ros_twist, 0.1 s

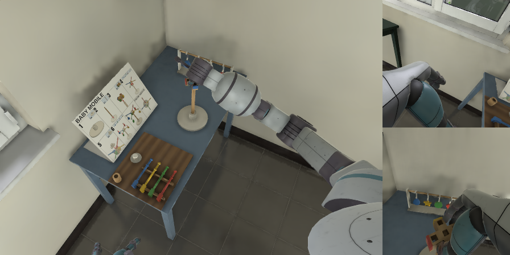R 823 -444 311, 34 4 -94, 9 -100 -1, 45, tips 21 25 153, 33 89 154, 9 91 154. L 547 262 222, 43 -54 -72, -63 -75 19, 119, tips 21 14 152, 30 -130 154, 6 -130 154. Base. Camera 248 224 1251, 36 -41 -84, -73 -68 2

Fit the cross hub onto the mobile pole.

right_twist: {linear: {x: 0.001, y: -0.001, z: -0.019}, angular: {x: 0.00, y: 0.00, z: 0.00}}
right_gripper: {position: 0.030}
right_thumb: {thumb_x: 0.000, thumb_y: 0.000, thumb_z: 0.000}
right_index: {index_x: 0.000, index_y: 0.000, index_z: 0.000}
right_middle: {middle_x: 0.000, middle_y: 0.000, middle_z: 0.000}
left_twist: {linear: {x: 0.000, y: 0.000, z: 0.000}, angular: {x: 0.00, y: 0.00, z: 0.00}}
left_gripper: {position: 0.119}
left_thumb: {thumb_x: 0.000, thumb_y: 0.000, thumb_z: 0.000}
left_index: {index_x: 0.000, index_y: 0.000, index_z: 0.000}
left_middle: {middle_x: 0.000, middle_y: 0.000, middle_z: 0.000}
cmd_vel: {linear: {x: 0.000, y: 0.000}, angular: {z: 0.00}}
